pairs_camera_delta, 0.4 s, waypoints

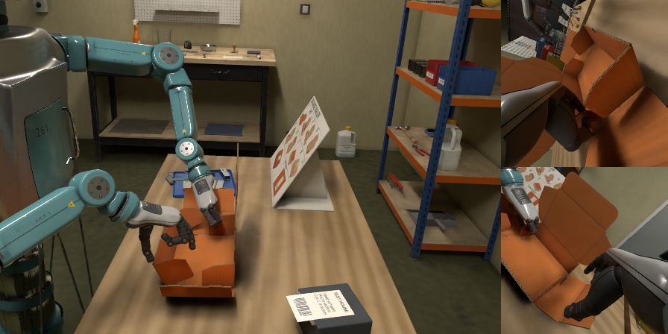R -166 173 955, 14 86 49, 95 -25 18, 50, tips 15 2 125, 15 91 126, 6 43 75. L -88 163 1242, 38 85 35, -19 -30 93, 0, tips 17 -37 106, 20 -50 108, 6 -45 62. Base. Camera 657, 4 -93 -38

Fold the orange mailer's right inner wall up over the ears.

R: position x=-17 y=+33 z=-56 rotation rx=+6.8 ry=+15.8 rz=+7.1 grip=-1 thumb thumb_x=+0 thumb_y=+0 thumb_z=+0 index index_x=+0 index_y=+0 index_z=+0 middle middle_x=+0 middle_y=+0 middle_z=+0 | L: position x=+0 y=+4 z=+3 rotation rx=+0.3 ry=-0.1 rz=+0.3 thumb thumb_x=+4 thumb_y=-14 thumb_z=-7 index index_x=+3 index_y=+14 index_z=-12 | base forward=+0 left=+0 turn_left=+0.0
